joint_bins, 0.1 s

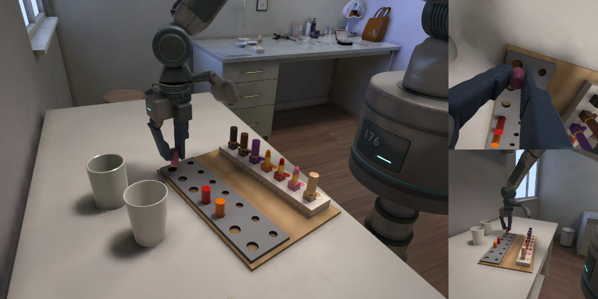R joints 11 56 84 0 40 -118, 654 -122 59, 0 0 -100, -96 -29 0, 18. Torso joints 248. Base. Camera 765 482 419, -31 -81 -50, -94 34 3

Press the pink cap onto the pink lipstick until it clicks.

125 120 142 128 122 131 0 128 128 128 128
